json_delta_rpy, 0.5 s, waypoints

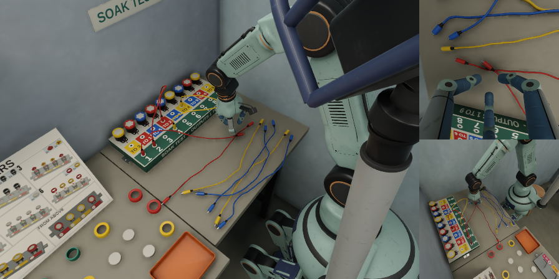R 387 -84 59, -8 -18 -98, 39 90 -19, 36, tips 0 -24 147, 23 13 146, -23 13 147. Base. Camera -1 489 781, 43 -49 -76, -77 -64 -3

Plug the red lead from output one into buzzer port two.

{"arm": {"position": {"x": 3.7, "y": -1.0, "z": -0.2}, "rotation": {"roll": 8.8, "pitch": -4.3, "yaw": -0.4}, "thumb": {"thumb_x": 0.0, "thumb_y": -0.1, "thumb_z": 0.0}, "index": {"index_x": 0.0, "index_y": 0.1, "index_z": 0.0}, "middle": {"middle_x": -0.1, "middle_y": 0.1, "middle_z": 0.0}}, "base": {"forward": 0.1, "left": 0.0, "turn_left": 0.0}}
